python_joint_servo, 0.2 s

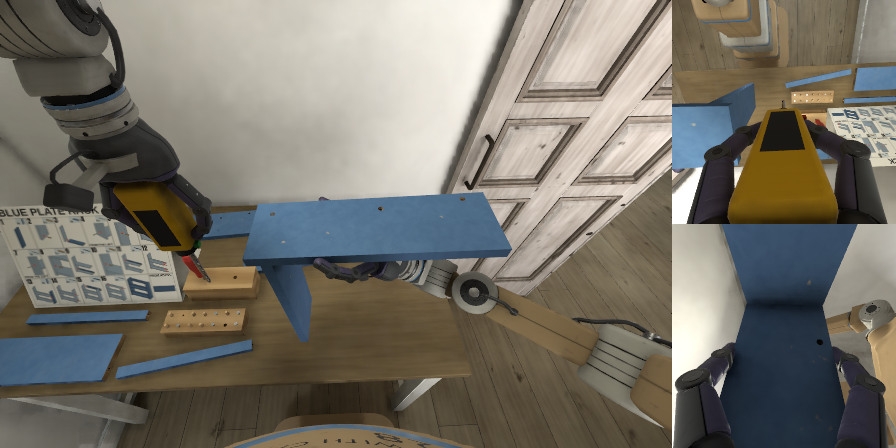R joints 29 26 -60 87 -4 53 -45, 364 2 434, 4 85 53, -100 5 0, 103, tips 0 -60 146, 0 59 146. L joints 143 23 -119 113 -66 43 87, 333 197 481, -3 0 -100, 0 100 0, 35, tips 0 26 145, 0 -26 146. Torso joints 687. Base. Camera 97 -6 754, 66 -2 -75, -4 -100 0
right.servo_j([0.515, 0.455, -1.041, 1.521, -0.067, 0.925, -0.782])
right.gripper.move(0.103)
right.move_thumb(0.000, -0.060, 0.146)
right.move_index(0.000, 0.059, 0.146)
left.servo_j([2.494, 0.405, -2.081, 1.980, -1.143, 0.748, 1.518])
left.gripper.move(0.035)
left.move_thumb(0.000, 0.026, 0.145)
left.move_index(0.000, -0.026, 0.146)
torso.move(0.687)
base.move(0.000, 0.000, 0.000)

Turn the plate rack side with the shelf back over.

right.servo_j([0.514, 0.453, -1.045, 1.537, -0.065, 0.909, -0.788])
right.gripper.move(0.088)
right.move_thumb(0.000, -0.015, 0.142)
right.move_index(0.000, -0.006, 0.131)
left.servo_j([2.503, 0.422, -2.078, 2.000, -1.144, 0.746, 1.522])
left.gripper.move(0.020)
left.move_thumb(0.000, -0.012, 0.126)
left.move_index(0.000, 0.026, 0.114)
base.move(-0.016, 0.022, 0.000)
